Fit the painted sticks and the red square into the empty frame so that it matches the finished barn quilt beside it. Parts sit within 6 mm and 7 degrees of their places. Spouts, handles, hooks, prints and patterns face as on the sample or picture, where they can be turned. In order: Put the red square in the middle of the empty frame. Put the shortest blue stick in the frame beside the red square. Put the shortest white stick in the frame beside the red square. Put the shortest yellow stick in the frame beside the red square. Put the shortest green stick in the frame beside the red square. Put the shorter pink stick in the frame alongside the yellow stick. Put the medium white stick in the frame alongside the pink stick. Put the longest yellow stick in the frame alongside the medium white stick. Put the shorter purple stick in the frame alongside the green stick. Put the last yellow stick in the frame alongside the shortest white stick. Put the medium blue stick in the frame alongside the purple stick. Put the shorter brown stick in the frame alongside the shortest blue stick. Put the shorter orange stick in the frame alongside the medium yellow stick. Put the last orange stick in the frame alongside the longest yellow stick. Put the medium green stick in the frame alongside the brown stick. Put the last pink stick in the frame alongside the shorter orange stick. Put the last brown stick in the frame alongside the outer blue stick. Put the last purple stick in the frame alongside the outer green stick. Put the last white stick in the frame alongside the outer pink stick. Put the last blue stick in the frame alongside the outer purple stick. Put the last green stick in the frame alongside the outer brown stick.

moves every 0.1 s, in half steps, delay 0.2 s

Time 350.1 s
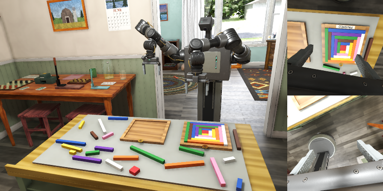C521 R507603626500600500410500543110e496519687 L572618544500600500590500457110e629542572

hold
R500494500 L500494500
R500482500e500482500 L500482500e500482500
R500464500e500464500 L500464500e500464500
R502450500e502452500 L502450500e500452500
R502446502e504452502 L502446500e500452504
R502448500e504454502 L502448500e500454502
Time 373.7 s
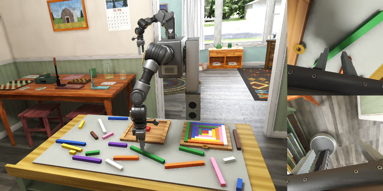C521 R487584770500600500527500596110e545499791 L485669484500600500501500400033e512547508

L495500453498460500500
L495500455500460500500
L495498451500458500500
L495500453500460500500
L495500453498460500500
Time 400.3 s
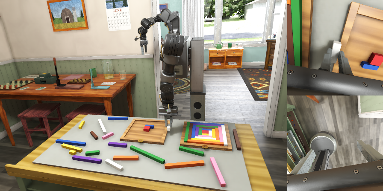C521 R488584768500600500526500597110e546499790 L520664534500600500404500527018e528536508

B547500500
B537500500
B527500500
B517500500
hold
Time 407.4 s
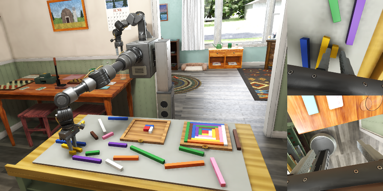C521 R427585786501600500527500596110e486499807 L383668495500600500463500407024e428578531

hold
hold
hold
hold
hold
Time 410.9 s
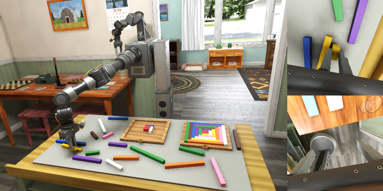C521 R428584785500600500527500596110e486499807 L388666497501600499464499407018e437570526

L606500562504496500500
L609500565e561422495
L610500563502496500500e557436498
L608500560502496500500e556446500
L606498560502496500500e548452503
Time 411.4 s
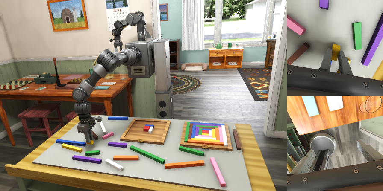C521 R428584786500600500527500596110e486499807 L412666511500600500466500406018e453548524

L604494560
L606490560500496500500
L608490560
L606492560500496500500
L606496560
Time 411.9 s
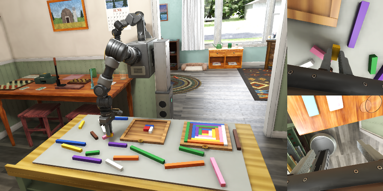C521 R428584785500600500527500596110e486499807 L439665527500600500470500405018e464536525

L598498555502498498500
L585498548502498498500
L568498538500498500500
L547498525500498500500e528500501
L528498515
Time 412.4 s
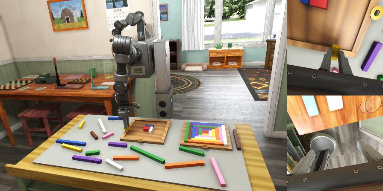C521 R428584785500600500527500596110e486499807 L464664541500600500472501404018e472533526

hold
hold
hold
L500500500 B496500500
B483500501
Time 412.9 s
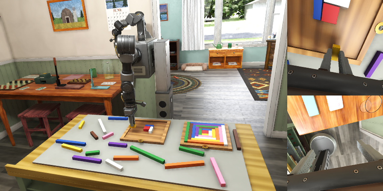C521 R428584785500600500527500596110e486500807 L469664543500600500473500404018e474533526

B467500501
B457500502
B457500502
B467500502
hold
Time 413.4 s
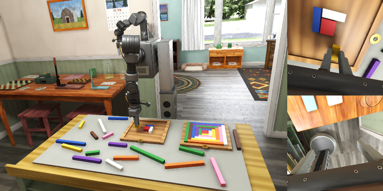C521 R441584782500600500527500596110e501499802 L482664540501600500473500404018e490533522

hold
hold
hold
hold
hold
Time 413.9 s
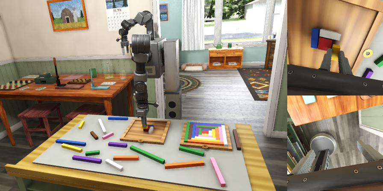C521 R445585780501600500526500596110e504500801 L487664538501600500473500404018e494533521

hold
hold
hold
hold
hold
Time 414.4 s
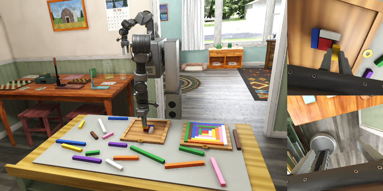C521 R446584780500600500526500596110e505500801 L488664538500600500473500404018e494533521

L506508499
L508516499
L506514501
hold
hold
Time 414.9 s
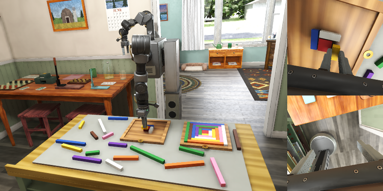C521 R446584780500600500527500596110e505500801 L489666538500600500473501404018e493535520

hold
hold
L498512500500500502500
L496522500
L500524502
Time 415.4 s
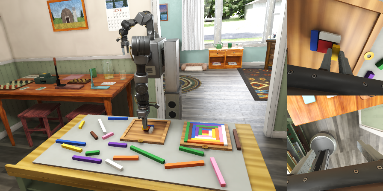C521 R446584780500600500527500596110e505500801 L489666538500600500473500404018e493536520

L504516502
L506510503
L502506502500500500510
hold
hold
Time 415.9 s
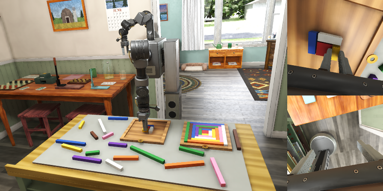C521 R446584780500600500527500596110e505500801 L490671538499600500473500404018e492540519

hold
L500498500
L498486498
L491474493500498500500
L472478483500496500500
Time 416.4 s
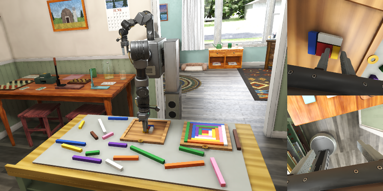C521 R446584780500600500527500596110e505500801 L490670538500600500473500404028e492539519

L451490470498494500500
L426500456500490500500
L412502444500488500500
L404500439500488500500
L404500441500488500500
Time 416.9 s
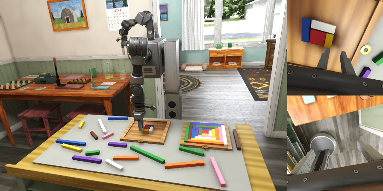C521 R446584780500600500527500596110e505500801 L478667531499600500479500402028e488536520

L402498441500486500500
L402500439498486500500
L404508441498488500500
L402514439500488500500
L404510439500486500500
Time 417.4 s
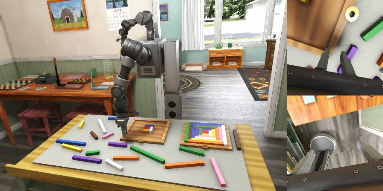C521 R446584780500600500527500596110e505500801 L454667516500600500490500400028e479542519

L404504439500486502500
L404500441498488502500
L404498441498488500500
L415498448498490500500
L428500456500490500500
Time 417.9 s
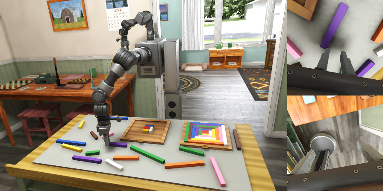C521 R446584780500600500527500596110e505500801 L429669500500600500501500400028e468555518

L449500468500492500500
L468498478
L485498488
hold
hold
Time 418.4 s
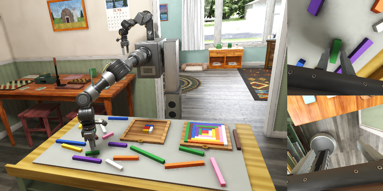C521 R446584780500600500527500596110e505500801 L415668491500600501508501400028e459566520

hold
L498518500
L496534502
L496532504
L498514500
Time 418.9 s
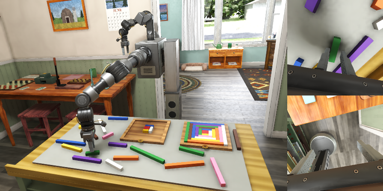C521 R446584780500600500527500596110e505500801 L414672491500600501508501400028e458569520

hold
hold
L502498500498500500483
L500500500
L500500500500500500500
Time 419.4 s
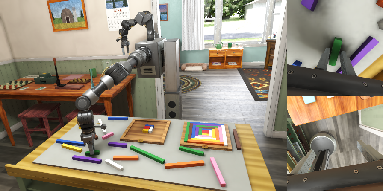C521 R446584780500600500527500596110e505500801 L414674491500600500508500400028e458570520

hold
L500498500
L500480500
L500462500500500500490
L506458505500504500500
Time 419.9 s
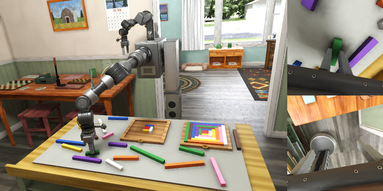C521 R446584780500600500527500596110e505500801 L414673491500600500508500400018e458569520

L511470509500510500500
L522484519500518500500
L533494526500524500500
L545500533500532500500
L552500540502538500500e537460494
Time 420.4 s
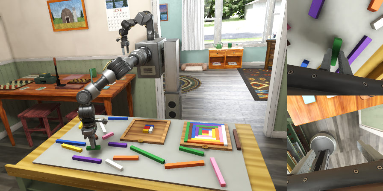C521 R446584780500600500527500596110e505500801 L418666494500600499496499400018e463560519

L553498544502542500500
L553498544500542500500
L554500542500542500500
L554500542500542500500
L554496542502542500500
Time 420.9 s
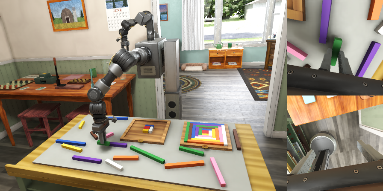C521 R446584780500600500527500596110e505500801 L431666505500600499462499408018e472550518

L554494542500542500500
L554490542500542500500
L553490544500542498500
L554494542502542498500
L552498542500542500500
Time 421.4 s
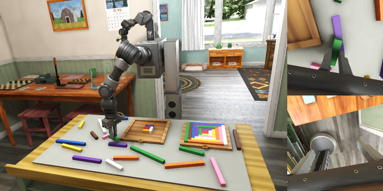C521 R446584780500600500527500596110e505500801 L445664516500600500431499428018e477541519

L554500542500542500500
L553500544500542500500
L552500542502540500500
L552500542500540500500
L554500542500542500500
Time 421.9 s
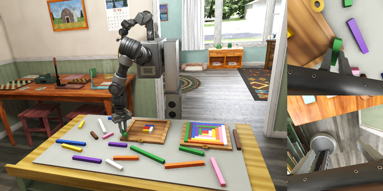C521 R446584780500600500527500596110e505500801 L458664527500600500409500458018e480536520

L554500542500542500500e514496500
L554500542500542500500e514500500
L554500542500542500500e514500500
L554500542500542498500
L552498542500540498500
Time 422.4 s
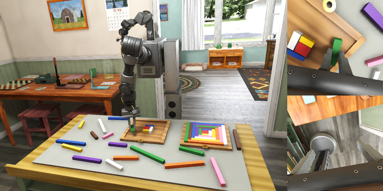C521 R446584780500600500527500596110e505500801 L471665538499600500400499494018e483535520

L546500537500536500500
L539502531500530500500
L530506523502524500500
L521510514502516500500
L509508507500508500500
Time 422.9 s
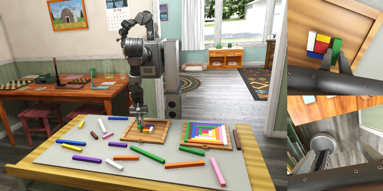C521 R446584780500600500527500596110e505500801 L482665547500600500403500523018e486537520

hold
L500500500
hold
hold
L500512500
L500522498
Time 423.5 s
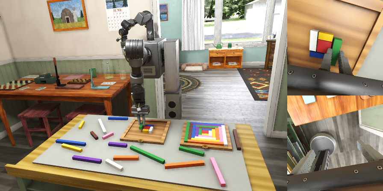C521 R446584780500600500527500596110e505500801 L484666547500600500404500527018e486538519

L500524496
L502516498
L504510498
L502506500500500500510
hold
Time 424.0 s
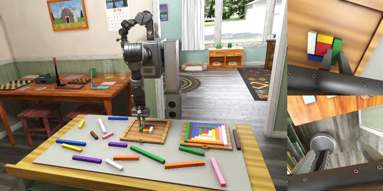C521 R446584780500600500527500596110e505500801 L484670547500600500404500527018e484543518

hold
hold
L500498500
L496486500
L488474497500504500500
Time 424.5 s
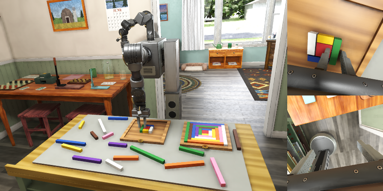C521 R446584780500600500527500596110e505500801 L484671547500600500404500527028e483544518

L465478492500510500500
L441490487500516500500
L412498480500524500500
L392500476500530500500
L380500474500532500500e472522497
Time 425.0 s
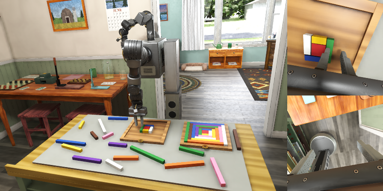C521 R446584780500600500527500596110e505500801 L476667545500600500406500534028e481539519

L382502475498532500500
L382506475498532500500
L384512477500532500500
L394510478500530500500
L411504482500526502500
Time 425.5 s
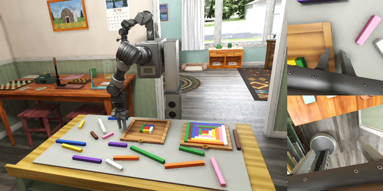C521 R446584780500600500527500596110e505500801 L446668539500600500419500559028e473548518

L437500487500518502500
L459498491500512502500
L480498496
hold
hold
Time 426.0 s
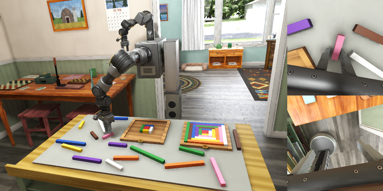C521 R446584780500600500527500596110e505500801 L428669535499600500431499573028e468554518

hold
L498518500
L496534502
L496532502500500498500
L498514500
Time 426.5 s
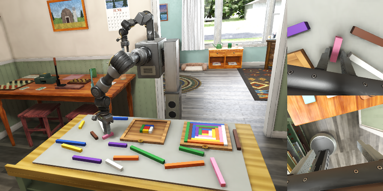C521 R446584780500600500527500596110e505500801 L428672535499600500431499573028e466556518

hold
hold
L500500500500500500483
hold
hold
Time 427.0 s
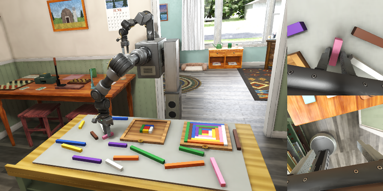C521 R446584780500600500527500596110e505500801 L427674535500600500431500573027e465558518

hold
L500488500
L500470500
L504460500498502500500
L514464502500506500500
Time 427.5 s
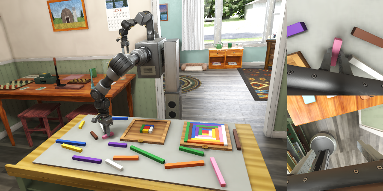C521 R446584780500600500527500596110e505500801 L427671535500600500431500573018e466556518

L528476501500514500500
L545484497500522500500
L561490497500530500500
L575490496500536500500e536458502
L585492497500540500500e540458502
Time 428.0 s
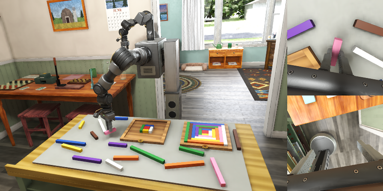C521 R446584780500600500527500596110e505500801 L435665535500600500442500582018e471548518

L587496498502542500500
L587498496502542500500
L585500495500542500500
L583500497500542500500
L585500497500542498500
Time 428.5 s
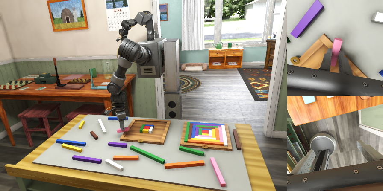C521 R446584780500600500527500596110e505500801 L457664534500600500475500597018e480538520

L585498495500542500500
L585500495500542500500
L579500497500540500500e530490503
L569500498500534500500e530494501
L553502498500526500500e524498501
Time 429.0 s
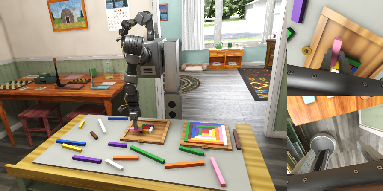C521 R446584780500600500527500596110e505500801 L478664533500600500512500599018e487533521

L538508498500518498500e512506497
L522510498500512498500
hold
L502502500
hold
